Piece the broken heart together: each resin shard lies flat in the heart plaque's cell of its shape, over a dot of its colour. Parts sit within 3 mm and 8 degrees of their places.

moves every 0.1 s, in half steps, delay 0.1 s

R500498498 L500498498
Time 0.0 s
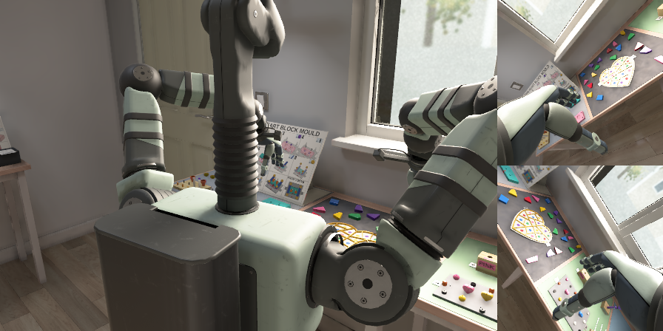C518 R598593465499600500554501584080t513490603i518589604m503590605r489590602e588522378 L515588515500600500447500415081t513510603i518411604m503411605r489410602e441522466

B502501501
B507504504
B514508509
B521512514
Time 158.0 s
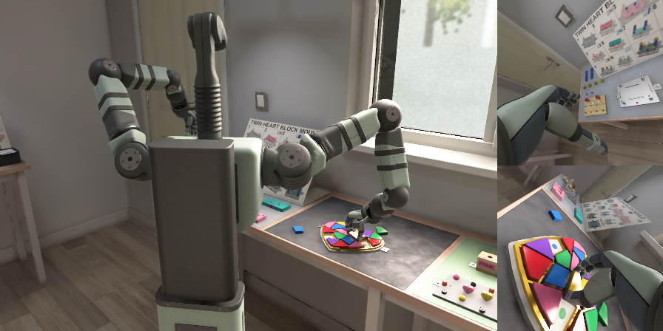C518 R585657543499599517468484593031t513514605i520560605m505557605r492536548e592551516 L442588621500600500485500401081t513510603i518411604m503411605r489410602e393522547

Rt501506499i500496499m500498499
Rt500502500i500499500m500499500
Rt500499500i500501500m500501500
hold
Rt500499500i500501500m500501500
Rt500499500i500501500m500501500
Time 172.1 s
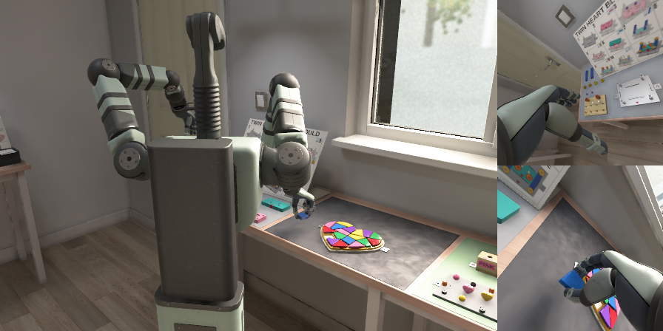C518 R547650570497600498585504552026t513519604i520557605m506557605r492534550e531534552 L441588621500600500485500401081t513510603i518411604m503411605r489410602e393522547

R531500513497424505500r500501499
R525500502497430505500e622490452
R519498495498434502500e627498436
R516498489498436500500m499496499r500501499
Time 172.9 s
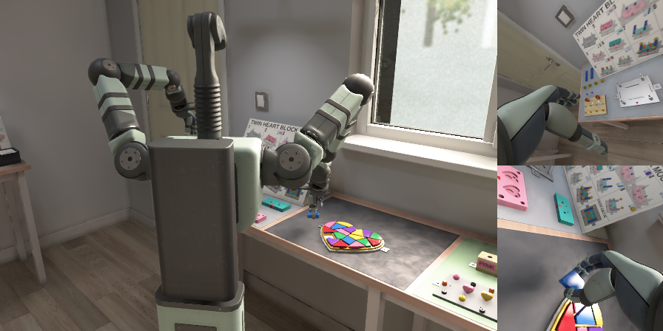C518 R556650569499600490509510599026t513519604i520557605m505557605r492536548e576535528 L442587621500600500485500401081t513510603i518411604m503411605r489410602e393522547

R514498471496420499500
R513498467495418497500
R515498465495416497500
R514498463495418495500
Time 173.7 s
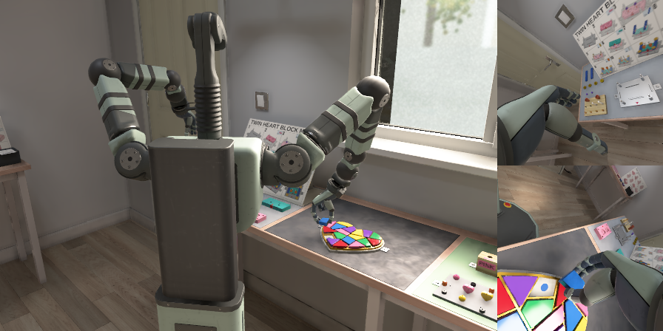C518 R563650555516598491412518544025t513519604i520557605m505557605r492536548e583536516 L442588621500600500485500401081t513510603i518411604m503411605r489410602e393522547

R508514464499436494500e485502533
R506520473499452496500
R505520481500466498500
R502514488500480498500
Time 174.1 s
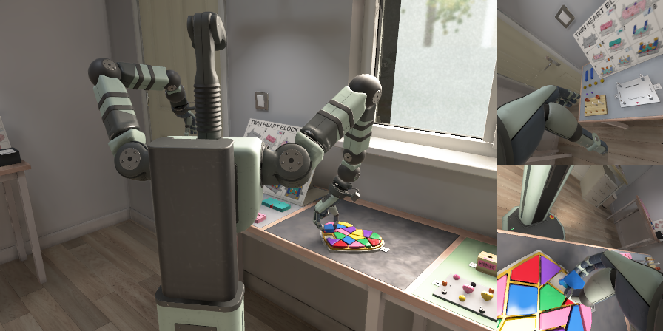C518 R565654548521598499402521500025t513519604i520557605m505557605r492536548e579536524 L442588621500600500485500401081t513510603i518411604m503411605r489410602e393522547

hold
hold
hold
hold
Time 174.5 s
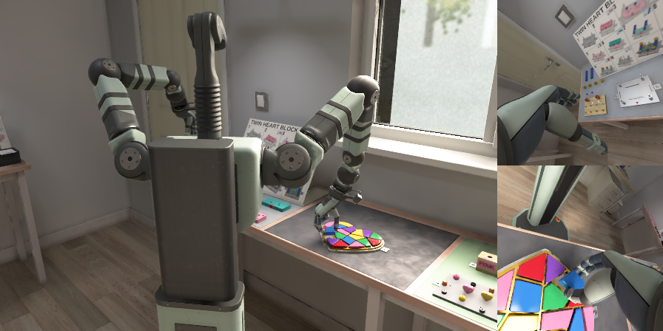C518 R565654547521598500402521497025t513519604i520557605m505557605r492536548e579536525 L442588621500600500485500401081t513510603i518411604m503411605r489410602e393522547

hold
R498498498
hold
R498498498
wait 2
R498502498498500500500
R496508499494500499500
R498510498
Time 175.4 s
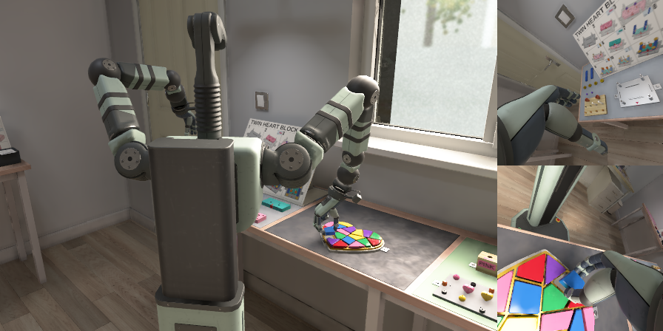C518 R565655547521598498402521497025t513519604i520557605m505557605r492536548e578537526 L442587621500600500485500401081t513510603i518411604m503411605r489410602e393522547

R498510498
R500508498
R500506498
hold
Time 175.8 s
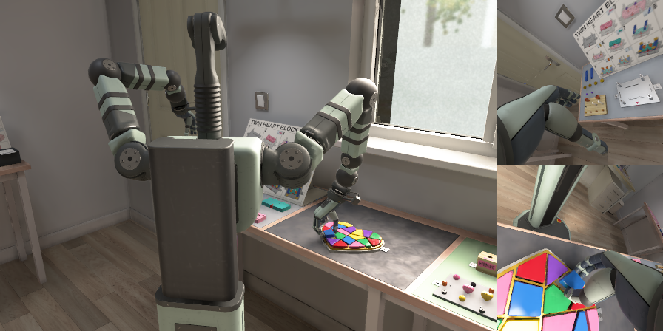C518 R565657547522598497402522497025t513519604i520557605m505557605r492536548e579538527 L442588621500600500485500401081t513510603i518411604m503411605r489410602e393522547

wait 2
Rt500504500i500498500m500498500
Rt500499500i500499500m500499500
Ri500501500m500501500
hold
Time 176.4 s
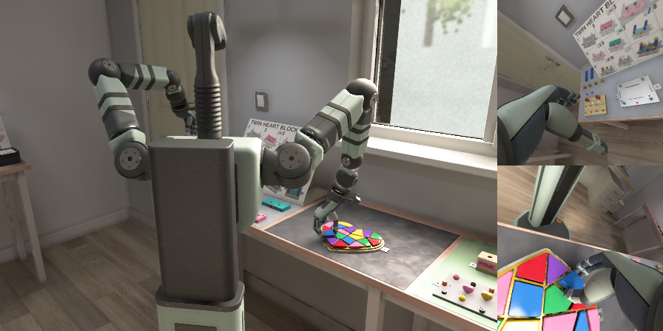C518 R565657547522598497402522497027t512518605i520557605m505557605r492536548e579538528 L442588621500600500485500401081t513510603i518411604m503411605r489410602e393522547

Rt500500499i500502500m500502500
Rt500499500i500502500m500502500
Rt500497500i500503500m500504500
Rm500505500
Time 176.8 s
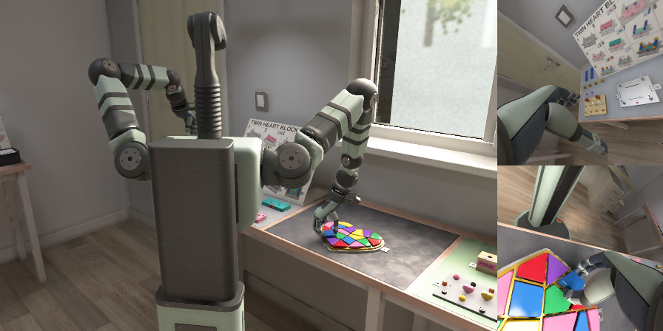C518 R565657547522598497402522497029t512517604i520559605m505558605r492536548e579538528 L442588621500600500485500401081t513510603i518411604m503411605r489410602e393522547

Rt500499500
Ri500502500m500503500r500499502
R498492498t500501500m500501500r500499504
R498478498r500498505
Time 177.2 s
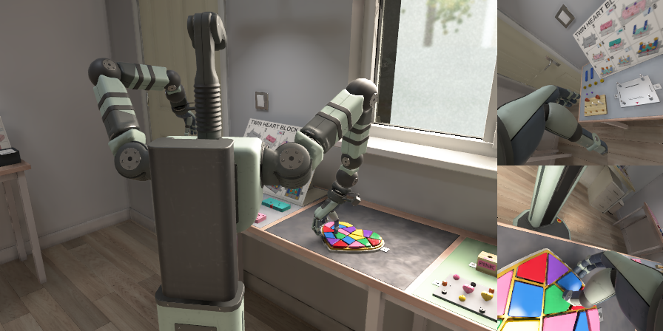C518 R564657547522598497402522497035t512515604i520562605m505563605r492535549e579538527 L442588621500600500485500401081t513510603i518411604m503411605r489410602e393522547

R500476498m500499500r500499505
R500486498
hold
Rr500500501
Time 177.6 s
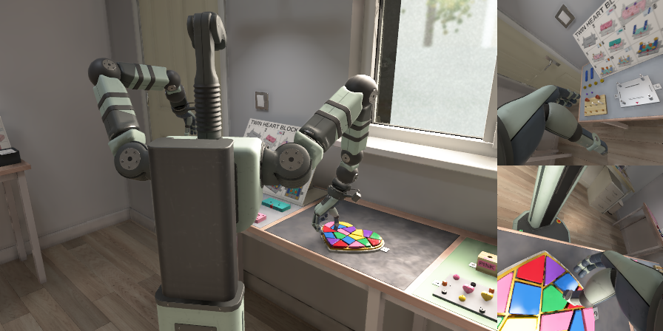C518 R564654547522598497402522497035t512515604i520563605m505563605r492534554e578535526 L442588621500600500485500401081t513510603i518411604m503411605r489410602e393522547

hold
R500490498t500497500i500503500m500504500
R500474498t500493500i500507500m500507500
R505462493500502502500t500490500i500510500m500510500
